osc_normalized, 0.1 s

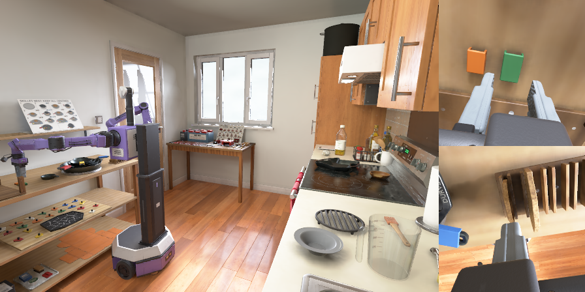R 393 -142 165, 0 0 -100, -8 -100 0, 0. L 526 549 74, 0 0 -100, -100 9 0, 42. Base. Camera -1265 1535 574, 34 -92 -19, -94 -34 0

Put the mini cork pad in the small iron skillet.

[-0.001, -0.023, -0.016, 0.000, 0.000, 0.000, 1.00, 0.000, 0.000, 0.000, 0.000, 0.000, 0.000, 0.10, 0.000, 0.000, 0.000]
